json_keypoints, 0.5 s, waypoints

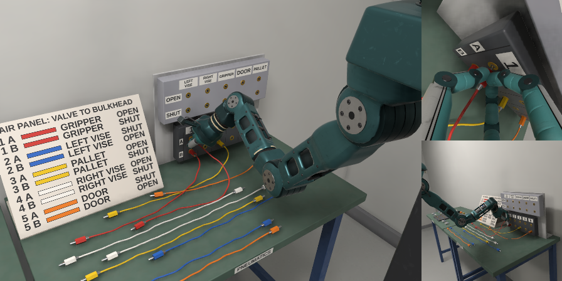R 691 0 111, 77 -3 -64, 29 -88 39, 0, tips 0 -12 151, 0 0 146, -11 6 151. Base. Camera -265 531 739, 74 -45 -50, -50 -86 5
{"arm": {"points": [599.5, 3.8, 187.9, 688.6, 8.7, 107.0, 694.4, -8.9, 114.8], "thumb": [0.0, -12.1, 150.8], "index": [0.4, 0.2, 145.8], "middle": [-10.9, 6.3, 151.3]}, "base": [0.0, 0.0, 0.000]}

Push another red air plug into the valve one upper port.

{"arm": {"points": [604.7, 3.9, 187.0, 691.9, 15.8, 103.6, 702.2, -15.3, 117.5], "thumb": [0.0, 9.9, 137.2], "index": [-16.8, -9.6, 131.1], "middle": [17.6, -10.2, 128.3]}}
